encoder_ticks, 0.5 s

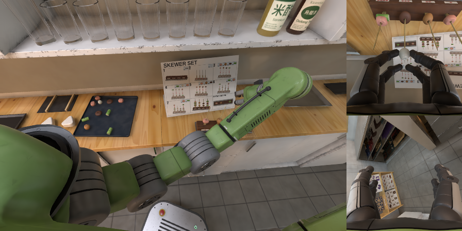R joints 47 -20 59 80 87 126 -10, 215 -616 100, -44 -61 -66, -1 74 -67, 126, tips 18 -74 147, 18 74 147, -18 74 147, -18 -74 147. L joints -42 38 37 49 100 132 91, 623 -120 210, 53 20 -82, -36 93 0, 19, tips 18 17 147, 18 -18 147, -18 -11 145, -18 11 145. Torso joints 678. Base. Head 19 52. Camera 104 22 668, 58 21 -79, 33 -94 0
2586,1818,2722,2963,3033,3485,1931,126,18,-74,147,18,74,147,-18,74,147,-18,-74,147,1571,2483,2470,2609,3187,3550,3082,19,18,17,147,18,-18,147,-18,-11,145,-18,11,145,678,0,0,2048,2270,2643

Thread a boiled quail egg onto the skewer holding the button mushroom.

2586,1818,2722,2963,3033,3485,1931,126,18,-74,147,18,74,147,-18,74,147,-18,-74,147,1570,2481,2465,2612,3191,3544,3088,4,18,12,144,20,-12,145,-18,-10,144,-18,10,144,679,0,0,2048,2271,2642
